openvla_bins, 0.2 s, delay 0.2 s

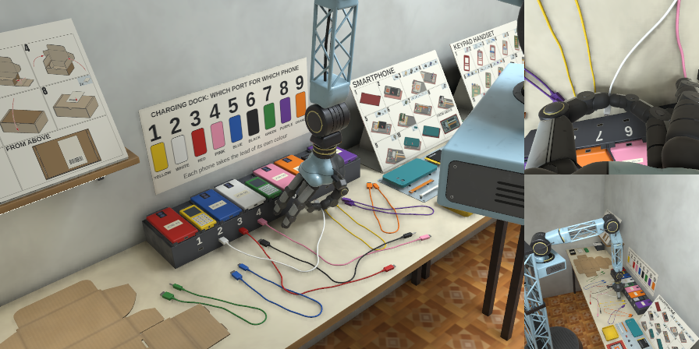R 154 92 1437, -1 83 56, -93 20 -31, 0, tips 0 -14 158, 30 111 168, 0 5 160, -30 111 168. Base. Camera 822, -8 -87 -48

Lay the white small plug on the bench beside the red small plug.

128 128 128 128 128 128 0 128 128 128 128 125 130 128 128 128 128 125 130 128 128 128
